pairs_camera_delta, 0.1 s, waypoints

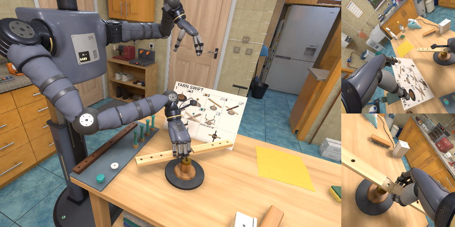R 47 157 758, -3 85 52, 40 49 -78, 30, tips 15 23 124, 21 69 125, 4 69 125, -12 68 121, -28 65 109. L 78 -297 874, -9 86 50, -91 -27 30, 96, tips 15 12 123, 21 -106 124, 4 -106 125, -13 -107 122, -28 -104 102. Base. Camera 648, 8 -86 -50

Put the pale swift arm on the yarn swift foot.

R: position x=+0 y=+2 z=+0 rotation rx=+0.0 ry=+0.1 rz=-0.1 grip=-15 thumb thumb_x=+0 thumb_y=+27 thumb_z=-9 index index_x=-1 index_y=-17 index_z=-5 middle middle_x=+0 middle_y=-7 middle_z=-2 ring ring_x=+0 ring_y=-5 ring_z=-1 little little_x=+0 little_y=+1 little_z=+0 | L: position x=+0 y=+0 z=+0 | base forward=+0 left=+0 turn_left=-0.1
